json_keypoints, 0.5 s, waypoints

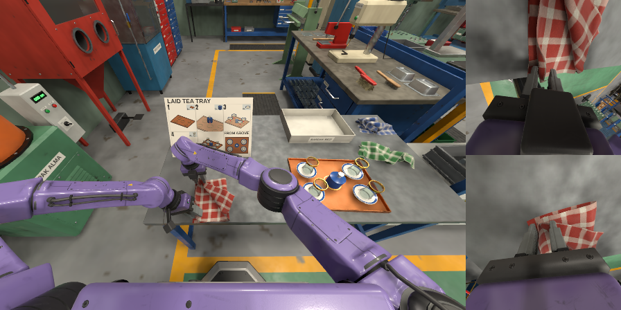R 495 149 837, 0 -10 -99, 3 -99 10, 27. L 344 145 835, 0 -46 -89, 2 -89 46, 24. Base. Head 0 50. Camera 127 0 1452, 64 0 -77, 0 -100 0
{"right": {"points": [495.3, 161.5, 956.8, 494.2, 172.6, 835.1, 495.6, 126.3, 839.8]}, "left": {"points": [344.0, 200.0, 941.5, 344.7, 125.6, 844.8, 343.8, 164.5, 824.8]}, "base": [0.0, 0.0, 0.000], "head": [0.002, 0.872]}

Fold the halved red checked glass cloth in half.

{"right": {"points": [494.3, 156.1, 992.2, 493.1, 189.5, 874.6, 494.3, 143.1, 870.7]}, "left": {"points": [345.5, 216.2, 981.9, 346.3, 156.3, 875.2, 345.3, 201.7, 860.4]}}
